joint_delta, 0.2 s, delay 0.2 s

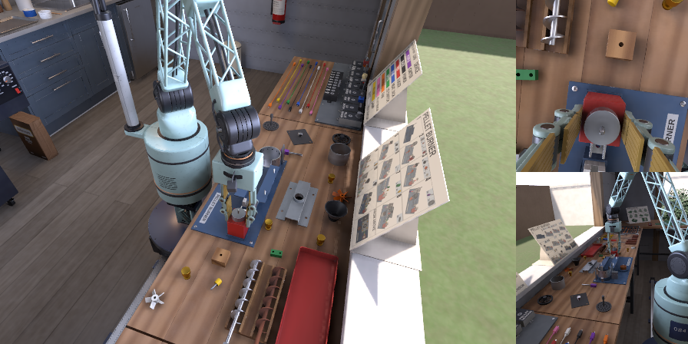R joints 134 26 115 0 40 45, -429 -469 83, 0 0 -100, 0 100 0, 55. Torso joints 22. Base. Camera -1009 -691 823, 72 20 -66, 30 -95 3

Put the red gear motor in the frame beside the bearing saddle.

R501500502503494492512 B500500500
